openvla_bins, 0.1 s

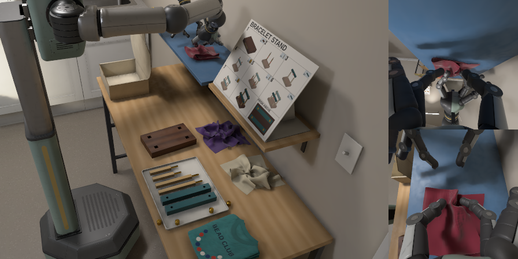R 33 -416 1748, -27 25 93, 91 -24 33, 26, tips 0 -23 145, 23 102 129, 0 21 147, -23 101 130. L -8 -479 1797, 23 97 -2, 92 -21 32, 35, tips 0 27 145, 23 -100 131, 0 -25 147, -23 -100 131. Base. Camera 1113, 3 -79 -61

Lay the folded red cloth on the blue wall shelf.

128 128 128 128 128 128 52 128 128 128 128 128 128 128 128 128 128 128 128 128 128 128 128 128 128 70 128 128 128 128 128 128 128 128 128 128 128 128 128 128 128
